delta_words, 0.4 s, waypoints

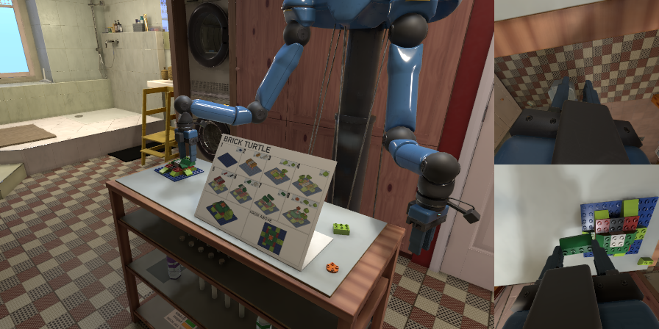R -253 444 1226, 1 100 0, -77 1 64, 56. L 456 489 667, -1 100 0, 86 1 51, 29. Base. Camera 554, 0 36 93, 100 0 0

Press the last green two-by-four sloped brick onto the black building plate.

R left 70 down 2 away 48 cw 5 tipleft 1 close 11 L right 0 B500500500
